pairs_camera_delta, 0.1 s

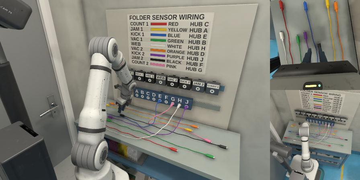R -93 136 1142, -26 77 58, 57 -36 74, 24. Base. Camera 671, -3 -90 -43

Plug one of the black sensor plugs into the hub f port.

position x=+7 y=+0 z=+18 rotation rx=+0.6 ry=-3.2 rz=-1.4 | base forward=+0 left=+0 turn_left=+0.0
